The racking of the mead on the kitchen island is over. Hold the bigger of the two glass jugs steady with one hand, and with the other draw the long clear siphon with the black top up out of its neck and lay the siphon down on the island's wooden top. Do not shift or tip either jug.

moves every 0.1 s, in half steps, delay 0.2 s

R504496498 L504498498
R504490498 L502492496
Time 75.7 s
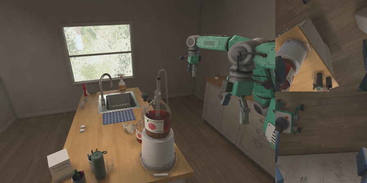C522 R593571500500600500507500600116e644527432 L586573367500600500493500400116e635526297

R502476496e496484502 L502478496e496484502
R502460496e496466502 L504460496e496466502
R504450496e496458502 L504450498e496458504
R504450498e496460504 L504450498e496460504
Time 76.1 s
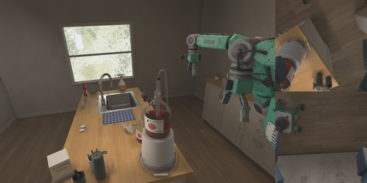C522 R593568500500600500507500600116e644526432 L586570367500600500493500400116e635525297

R504458498e494462503 L504458498e494462503
R502474498e494468501 L502474496e494468501
Re494486501 Le494486501
R502496496 L502498496
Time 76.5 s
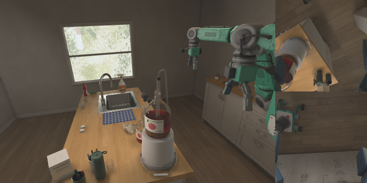C522 R593559500500600500507500600116e644517432 L587560367500600500493500400116e635515297

hold
hold
hold
B500499501
B499494506
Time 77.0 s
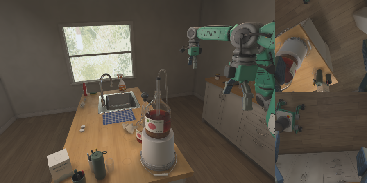C522 R593559500500600500507500600116e644515432 L586560367500600500493500400116e635513297

B497486514
B495478523
B494471530
B493465537
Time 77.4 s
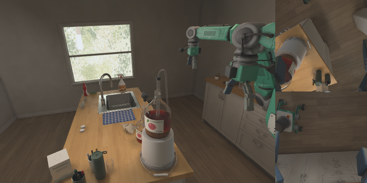C522 R590558499500600500505500600116e643515434 L587560366500600500495500400116e637513299

B492458544
B490452550
B490447556
B490442561
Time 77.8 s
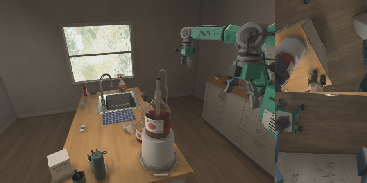C522 R581558503500600500494500600116e640515444 L592560370500600500506500400116e649513309

B489438566
B488435569
B488433571
B488430573
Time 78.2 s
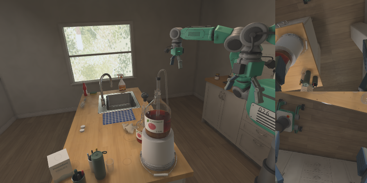C522 R561558507500600500474500596116e630515463 L600560379500600500526500404116e670513334

B488430574
B488430574
B488430574
B489432571
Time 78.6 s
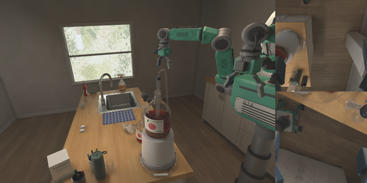C522 R543558507500600500456500590116e621515474 L605560389500600500545500410116e682513354

B489434569
B489437566
B489442561
B490447556
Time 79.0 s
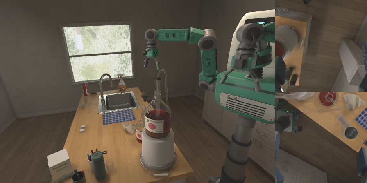C522 R522558502500600500437500578116e605515487 L608560400500600500563500422116e691513382

B491452551
B492458544
B493465537
B495472530
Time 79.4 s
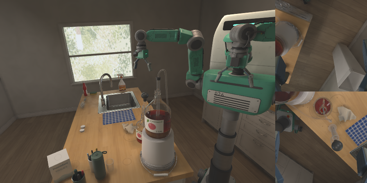C522 R505559495500600500424500565116e589515496 L609560411500600500577500436116e695513411

B496479523
B497486515
B498494506
hold
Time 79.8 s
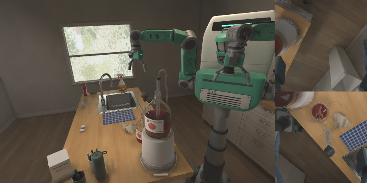C522 R499558490500600500419500558116e585515497 L609560415500600500581500442116e695513419

hold
hold
hold
hold
